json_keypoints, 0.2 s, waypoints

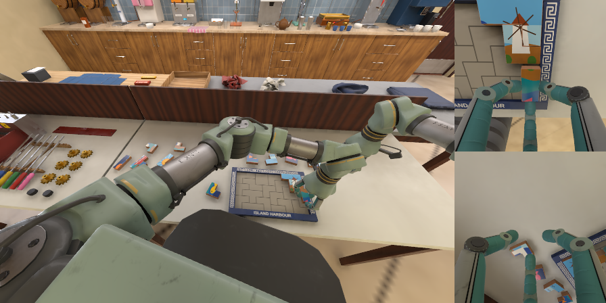R 602 -304 100, 1 0 -100, -65 76 0, 43, tips 0 -29 147, 26 15 147, -26 15 147. L 429 -177 50, 0 1 -100, 70 -72 0, 27, tips 0 22 146, 19 -10 146, -17 -10 146. Base. Head 19 48. Camera 101 21 589, 63 22 -75, 32 -95 0
{"right": {"points": [601.1, -304.0, 220.5, 622.1, -328.1, 100.6, 581.3, -279.8, 100.4], "thumb": [0.0, -29.5, 146.7], "index": [25.5, 15.1, 146.9], "middle": [-25.7, 15.1, 147.1]}, "left": {"points": [428.4, -177.5, 170.3, 444.8, -193.5, 50.3, 412.3, -160.1, 50.4], "thumb": [0.0, 22.1, 146.4], "index": [19.3, -10.3, 146.4], "middle": [-17.4, -10.0, 145.5]}, "base": [0.0, 0.0, 0.000], "head": [0.328, 0.839]}

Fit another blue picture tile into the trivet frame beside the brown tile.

{"right": {"points": [602.4, -302.2, 220.7, 622.3, -326.1, 100.7, 581.8, -279.1, 100.7], "thumb": [0.0, -29.6, 146.7], "index": [24.9, 14.3, 146.8], "middle": [-25.6, 15.1, 147.2]}, "left": {"points": [429.4, -181.0, 168.8, 440.9, -192.8, 48.8, 418.4, -169.4, 48.7], "thumb": [1.0, 9.1, 140.4], "index": [5.0, 1.3, 138.4], "middle": [-7.4, -4.0, 141.5]}, "base": [0.7, 0.3, -0.001]}
